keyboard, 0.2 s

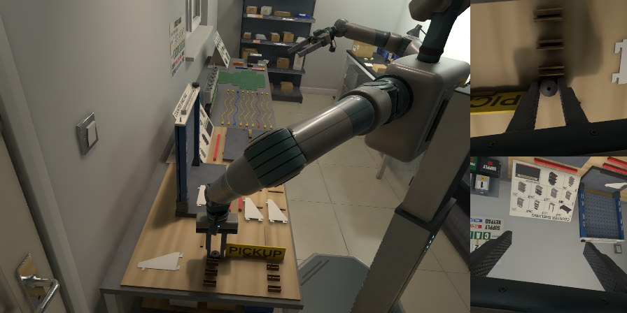R 329 360 1604, -85 47 -25, 22 -13 -97, 126. L -7 837 719, 0 100 0, -100 0 -4, 33. Base. Camera 861, 4 53 85, 100 -7 0

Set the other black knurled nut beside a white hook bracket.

L> f1 x33
